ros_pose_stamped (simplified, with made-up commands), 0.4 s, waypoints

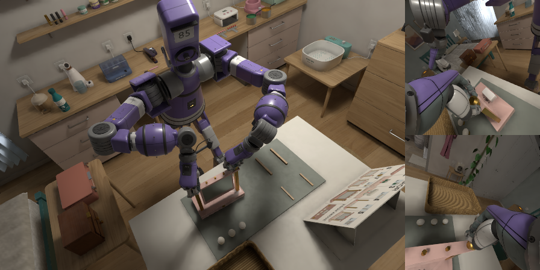R 476 -252 245, 0 0 -100, 75 -66 0, 0, tips 28 50 118, 22 56 124, 5 58 122, -10 43 55. L 489 -63 244, 0 0 -100, 41 91 0, 18, tips 19 -31 124, 24 -65 125, 6 -63 125, -11 -43 55. Base. Camera 935 -370 1087, -60 26 -75, 55 82 -15
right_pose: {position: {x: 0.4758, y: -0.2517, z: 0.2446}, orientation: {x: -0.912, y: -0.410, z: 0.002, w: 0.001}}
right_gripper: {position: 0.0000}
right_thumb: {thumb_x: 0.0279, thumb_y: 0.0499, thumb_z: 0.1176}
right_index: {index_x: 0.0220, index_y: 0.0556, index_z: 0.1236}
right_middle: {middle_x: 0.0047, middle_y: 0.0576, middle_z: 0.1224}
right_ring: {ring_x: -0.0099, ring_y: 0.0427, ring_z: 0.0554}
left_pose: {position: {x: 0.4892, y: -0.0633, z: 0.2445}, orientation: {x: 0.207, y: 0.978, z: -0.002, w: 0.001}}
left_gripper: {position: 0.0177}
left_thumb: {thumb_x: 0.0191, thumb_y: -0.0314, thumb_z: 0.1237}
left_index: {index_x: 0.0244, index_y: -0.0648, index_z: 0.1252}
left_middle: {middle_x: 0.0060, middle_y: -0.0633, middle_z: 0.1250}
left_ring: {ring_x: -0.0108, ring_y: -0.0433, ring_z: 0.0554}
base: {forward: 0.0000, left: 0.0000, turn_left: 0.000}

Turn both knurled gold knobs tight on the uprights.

right_pose: {position: {x: 0.4743, y: -0.2504, z: 0.2456}, orientation: {x: -0.917, y: -0.398, z: 0.002, w: 0.001}}
right_gripper: {position: 0.0126}
right_thumb: {thumb_x: 0.0172, thumb_y: 0.0331, thumb_z: 0.1239}
right_index: {index_x: 0.0240, index_y: 0.0600, index_z: 0.1256}
right_middle: {middle_x: 0.0065, middle_y: 0.0627, middle_z: 0.1261}
right_ring: {ring_x: -0.0099, ring_y: 0.0407, ring_z: 0.0634}
left_pose: {position: {x: 0.4886, y: -0.0625, z: 0.2465}, orientation: {x: 0.216, y: 0.976, z: 0.002, w: 0.003}}
left_gripper: {position: 0.0030}
left_thumb: {thumb_x: 0.0088, thumb_y: -0.0603, thumb_z: 0.1107}
left_index: {index_x: 0.0219, index_y: -0.0489, index_z: 0.1199}
left_middle: {middle_x: 0.0060, middle_y: -0.0489, middle_z: 0.1182}
left_ring: {ring_x: -0.0108, ring_y: -0.0433, ring_z: 0.0553}
base: {forward: -0.0003, left: 0.0000, turn_left: 0.000}
